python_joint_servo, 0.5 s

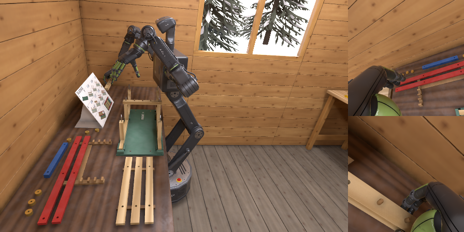R joints -42 129 -23 102 144 14 -6, 414 -525 112, 0 -1 -100, 97 -25 1, 27, tips 15 24 124, 24 67 126, 6 67 125, -10 41 57, -22 42 52. L joints 121 82 -70 113 89 -106 39, 360 400 488, 1 0 -100, -99 -17 -1, 96, tips 15 12 123, 21 -106 124, 4 -106 125, -13 -107 122, -28 -104 102. Torso joints 460. Base. Camera 477 1402 831, -31 -82 -48, -95 31 7
right.servo_j([-0.729, 2.249, -0.401, 1.773, 2.519, 0.244, -0.104])
right.gripper.move(0.027)
right.move_thumb(0.015, 0.024, 0.124)
right.move_index(0.024, 0.067, 0.126)
right.move_middle(0.006, 0.067, 0.125)
right.move_ring(-0.010, 0.041, 0.057)
right.move_little(-0.022, 0.042, 0.052)
left.servo_j([2.107, 1.428, -1.217, 1.980, 1.562, -1.853, 0.672])
left.gripper.move(0.096)
left.move_thumb(0.015, 0.012, 0.123)
left.move_index(0.021, -0.106, 0.124)
left.move_middle(0.004, -0.106, 0.125)
left.move_ring(-0.013, -0.107, 0.122)
left.move_little(-0.028, -0.104, 0.102)
torso.move(0.460)
base.move(0.000, 0.000, 0.000)

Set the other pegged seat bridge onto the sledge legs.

right.servo_j([-0.348, 2.365, -0.556, 1.859, 2.485, 0.003, -0.048])
right.gripper.move(0.013)
right.move_thumb(0.016, 0.037, 0.122)
right.move_index(0.023, 0.060, 0.124)
right.move_middle(0.006, 0.062, 0.123)
right.move_ring(-0.010, 0.042, 0.056)
right.move_little(-0.021, 0.041, 0.052)
left.servo_j([2.107, 1.427, -1.217, 1.979, 1.562, -1.853, 0.672])
